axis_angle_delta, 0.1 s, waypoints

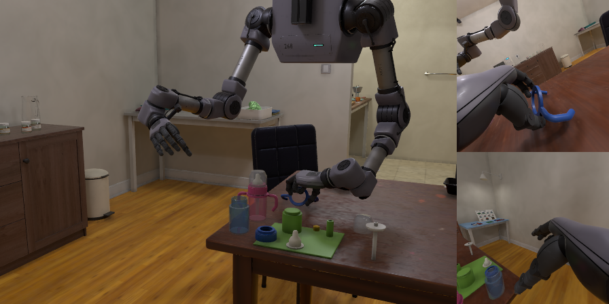R 559 -88 233, -17 72 -68, 76 53 37, 96, tips 15 -12 123, 26 105 124, 5 106 125, -16 106 122, -40 102 103. L 175 62 38, -10 -50 -86, -19 86 -47, 55, tips 14 -10 124, 24 -86 125, 5 -74 124, -11 -40 59, -27 -38 54. Base. Camera 1399 869 475, -72 -67 -19, -68 73 0

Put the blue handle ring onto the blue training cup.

right position: 0.0 0.0 0.0; thumb: 0.0 0.0 0.0; index: 0.0 0.0 0.0; ring: 0.0 0.0 0.0
left position: 0.0 0.0 3.1; rotation: -0.09 -0.93 0.37 0.7; gripper: 4.2; thumb: 0.2 -0.4 0.0; index: -0.1 0.9 0.0; middle: 0.0 -0.4 0.1; ring: 0.0 0.0 -0.1; little: 0.0 0.0 -0.1
base: 0.0 0.0 0.0
